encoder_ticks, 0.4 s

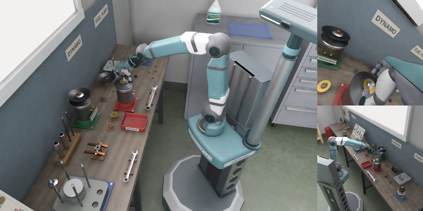R joints 53 0 116 23 10, 378 -387 184, 12 1 -99, 49 -87 5, 31, tips 16 15 107, 16 78 108, 6 44 74. Torso joints 483. Base. Camera 667 636 986, -32 -65 -68, -90 44 1
2651,2048,3370,2313,2160,31,16,15,107,16,78,108,6,44,74,483,0,0,2048

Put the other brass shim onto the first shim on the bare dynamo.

2585,2036,3454,2148,2052,31,16,15,107,16,78,107,6,44,74,483,0,0,2048
